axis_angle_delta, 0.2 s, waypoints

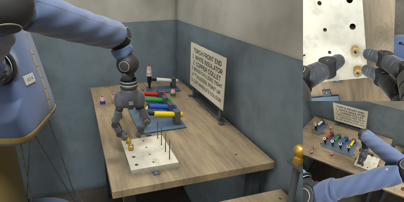R 600 -251 93, 0 0 -100, -99 -13 0, 28, tips 0 -26 177, 15 25 178, -15 25 178. Base. Camera 732 -1221 611, -5 93 -37, 100 4 -2

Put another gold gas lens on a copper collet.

position: 0.1 0.0 -1.1; gripper: 2.9; thumb: 0.0 0.0 0.0; index: 0.0 0.0 0.0; middle: 0.0 0.0 0.0
base: 0.0 0.0 0.0
